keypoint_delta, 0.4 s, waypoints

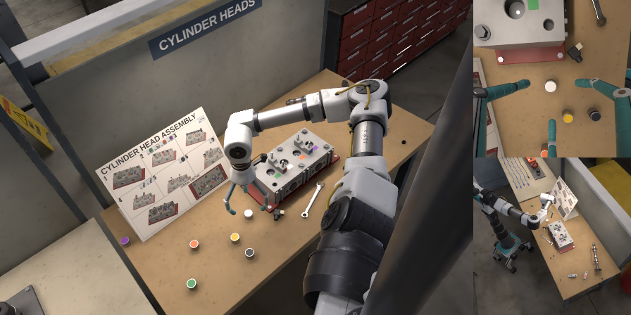R -70 1022 699, 0 100 0, 9 0 -100, 94, tips 0 -52 200, 46 27 200, -47 27 200. Base. Camera 1952, -8 75 66, 99 10 0

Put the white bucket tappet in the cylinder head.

R500524504498500463497501537t500520500i483490500m517490500 B500500500
